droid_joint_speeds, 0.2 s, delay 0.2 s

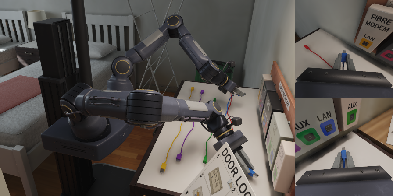R joints 17 67 46 86 53 -77 108, 672 -198 38, 66 -46 -59, -57 -82 0, 14. L joints 24 47 37 97 61 -60 107, 645 292 90, 69 42 -59, 52 -85 0, 14. Torso joints 404. Base. Camera 547 -897 610, -27 85 -44, 95 30 0

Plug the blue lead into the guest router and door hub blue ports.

[0.23, -0.28, 0.09, 0.32, -0.04, 0.41, -0.25, 1.00, -0.29, -0.10, 0.14, 0.13, 0.17, -0.01, -0.17, 1.00, 0.000, 0.000, 0.000, 0.00]
